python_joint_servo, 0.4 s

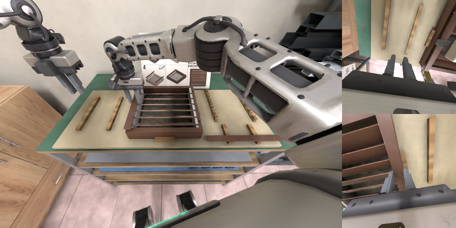R joints 97 -2 -108 54 -73 80 69, 531 20 100, 0 -1 -100, 28 96 -1, 25. L joints 113 33 -112 78 -69 86 24, 522 194 199, 0 0 -100, -29 -96 0, 20. Torso joints 392. Base. Head -17 49. Camera 115 -23 442, 63 -19 -75, -29 -96 0
right.servo_j([1.692, -0.030, -1.887, 0.942, -1.281, 1.394, 1.211])
right.gripper.move(0.025)
left.servo_j([1.977, 0.573, -1.951, 1.361, -1.207, 1.500, 0.418])
left.gripper.move(0.020)
torso.move(0.392)
base.move(0.000, 0.000, 0.000)
head.move(-0.299, 0.849)

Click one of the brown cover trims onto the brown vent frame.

right.servo_j([1.687, -0.022, -1.888, 0.949, -1.285, 1.382, 1.210])
right.gripper.move(0.000)
